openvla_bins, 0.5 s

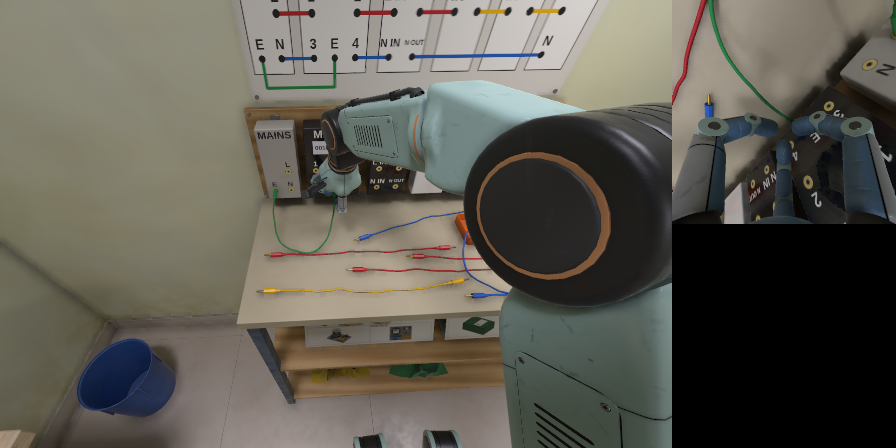R 1 -69 682, -8 36 93, -17 -92 34, 19, tips 0 -16 133, 16 9 133, -16 9 133. Base. Camera 535, 0 -70 -72

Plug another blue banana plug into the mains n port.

141 139 124 126 76 75 38 128 128 128 128 128 128 128 128 128 128 128 128
